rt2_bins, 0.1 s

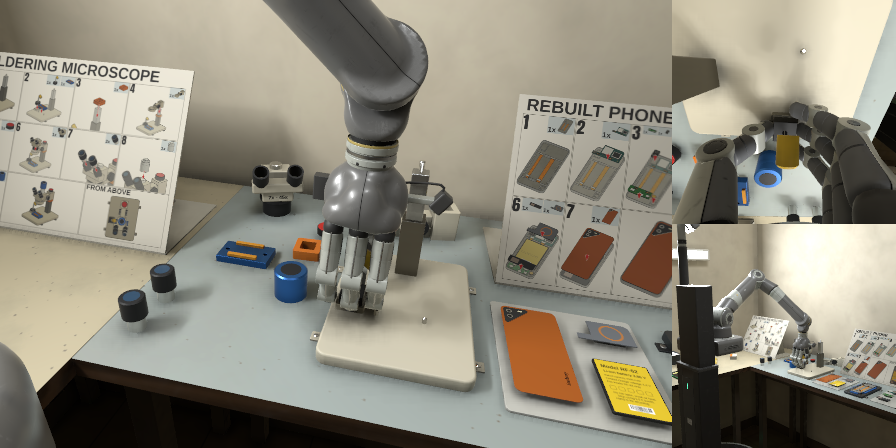R 531 -190 47, -2 3 -100, -100 1 2, 27, tips 0 -25 176, 30 15 176, 0 25 179, -30 18 176. Base. Camera 33 -235 407, 87 13 -47, 18 -98 5

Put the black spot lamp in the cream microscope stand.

0 128 128 129 128 128 128 234 128 128 128 128 128 128 128 128 128 128 128 128 128 128 128
